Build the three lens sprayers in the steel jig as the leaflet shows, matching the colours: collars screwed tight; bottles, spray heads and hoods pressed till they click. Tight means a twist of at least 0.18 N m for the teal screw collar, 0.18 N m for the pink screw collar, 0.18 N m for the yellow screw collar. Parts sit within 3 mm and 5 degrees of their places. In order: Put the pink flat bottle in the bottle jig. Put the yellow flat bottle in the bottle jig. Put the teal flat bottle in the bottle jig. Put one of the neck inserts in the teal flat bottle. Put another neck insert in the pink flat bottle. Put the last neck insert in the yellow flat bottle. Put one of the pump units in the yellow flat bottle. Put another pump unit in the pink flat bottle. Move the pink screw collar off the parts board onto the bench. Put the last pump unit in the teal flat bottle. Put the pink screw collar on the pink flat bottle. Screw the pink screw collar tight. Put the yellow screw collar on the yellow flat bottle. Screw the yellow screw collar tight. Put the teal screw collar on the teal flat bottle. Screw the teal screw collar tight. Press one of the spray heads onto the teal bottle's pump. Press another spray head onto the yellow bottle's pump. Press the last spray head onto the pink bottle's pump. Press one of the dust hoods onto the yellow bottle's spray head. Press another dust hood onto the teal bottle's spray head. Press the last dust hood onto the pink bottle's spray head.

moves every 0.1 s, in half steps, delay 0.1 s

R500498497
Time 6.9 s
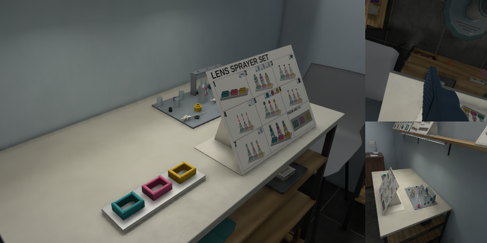C529 R662572463500600500430500428090e659435402

E509508
E533526
E566554
E601581
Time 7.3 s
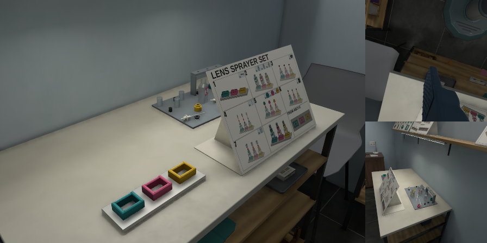C529 R662572463500600500430500428090e659435402

E626602
E638612
E634609
E614593
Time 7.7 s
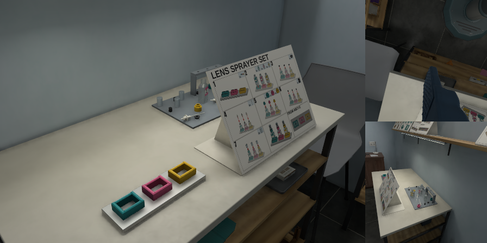C529 R662572463500600500430500428090e659435402

E581565
hold
hold
hold
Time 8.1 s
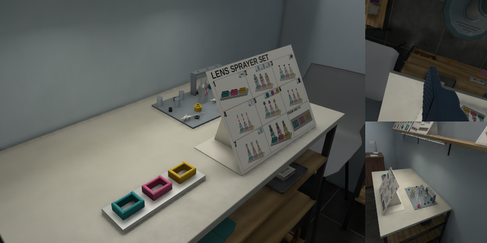C529 R662572463500600500430500428090e659435402

hold
hold
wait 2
B503500500
B513501500
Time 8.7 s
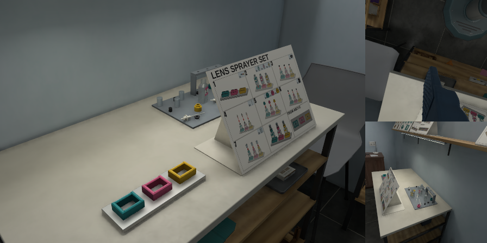C529 R662572463500600500430500428090e659435402

B527501500
B542502500
B553502501
B560502501
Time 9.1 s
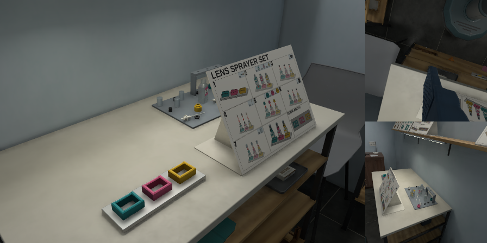C529 R653572471499600500430500428090e652435408

B563502501
B562503501
B557503501
B548502500
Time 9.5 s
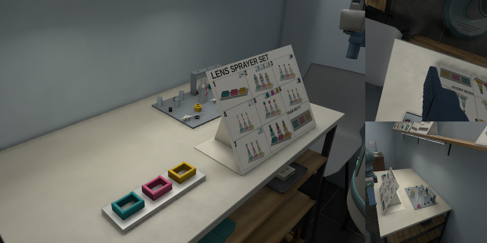C529 R634572488500600500431500428090e634435425

B536501500
B521500500
hold
hold
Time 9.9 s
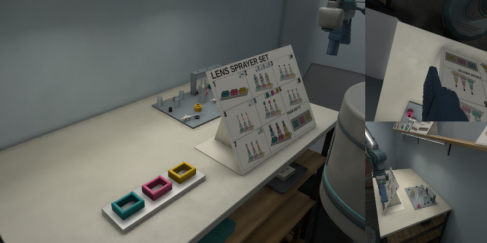C529 R624572497500600500431500428090e623435434

hold
hold
hold
hold
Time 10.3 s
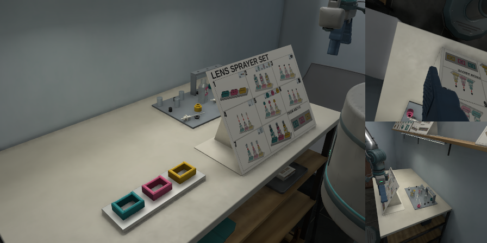C529 R625572496500600500431500428090e622435435

hold
R481498521500500500460
R458498546500502503460
R428502572501510507460
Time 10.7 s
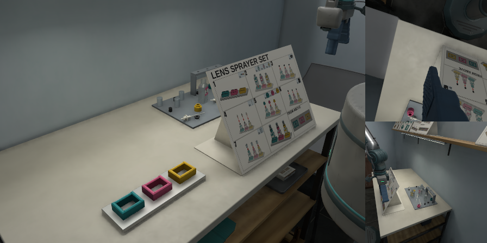C529 R622572499500600500431500428090e622435436

R411504581504520516500
R396508583506532525470
R389512578507544534500
R381516569507552533500
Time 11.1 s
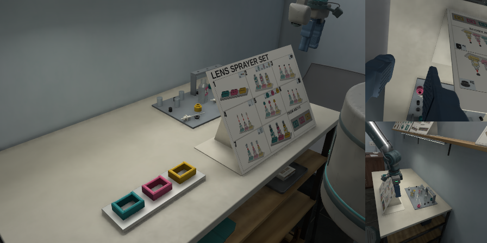C529 R604573516488599502420492440044e617442445

R378520558503556531500
R372524546497556523500
R372528535491554516500
R371530524488552507500
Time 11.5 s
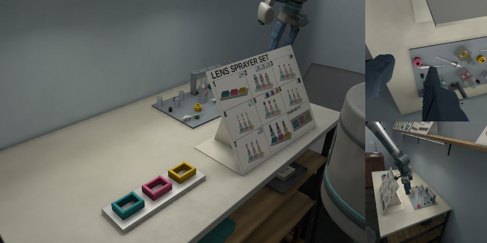C529 R579578527473596509406476474044e610450453

R371534515486552501500
R373534511484552497500
R372536508484552492500
R374536507485550489500
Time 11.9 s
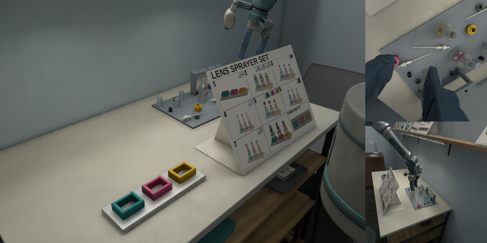C529 R553586531477597507404476512044e595459458

R373534507487548486500
R378530508489542484500
R385526506491534482500
R410518505494522483500
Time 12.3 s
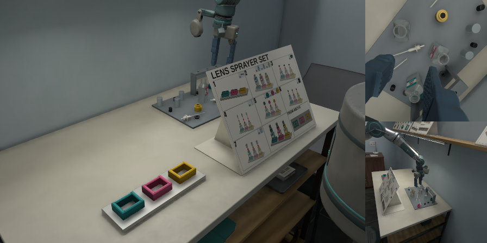C529 R528593533490599502410490543044e577475461

R437510503497510486500
R467502502500502491500
R483498498501500495500
R495496499
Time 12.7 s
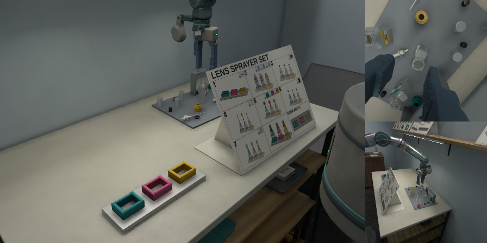C529 R516595534499600500413500549044e566490462

hold
hold
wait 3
R501494495
hold
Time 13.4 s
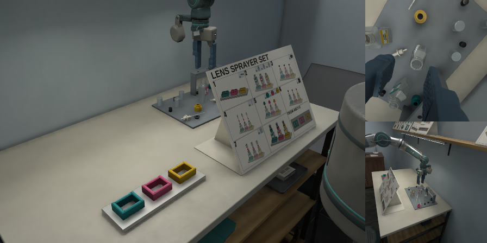C529 R516595534500600500413500549044e565491462

hold
hold
R501516502500498500500
R502536503
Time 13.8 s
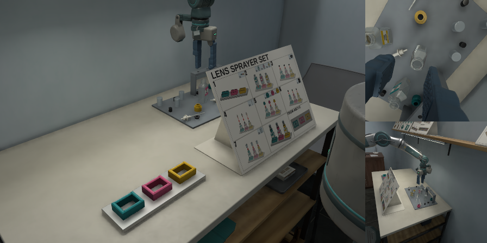C529 R516595534500600500413500549044e565491462

R502556503
R502560503
R503562501
R503558498
